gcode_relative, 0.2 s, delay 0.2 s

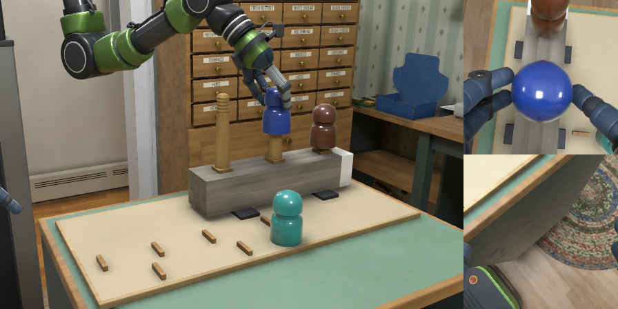R 515 -7 83, 39 43 -81, 80 -60 7, 126, tips 0 -75 146, 12 74 147, -12 74 147. L 492 537 223, -3 53 -85, 100 2 -2, 49, tips 0 34 145, 12 -32 146, -12 -33 147. Base. Camera 1310 -27 433, -83 47 -32, 49 87 2

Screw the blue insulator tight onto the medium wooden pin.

T2 G91 G1 X-1.8 Y0.3 Z-1.4 A-0.1 B0.3 C-16.3 S31.0
T2 M100 (thumb) 0.0 -8.8 -1.4
T2 M100 (index) 0.0 3.9 -0.9
T2 M100 (middle) 0.0 3.5 -0.8
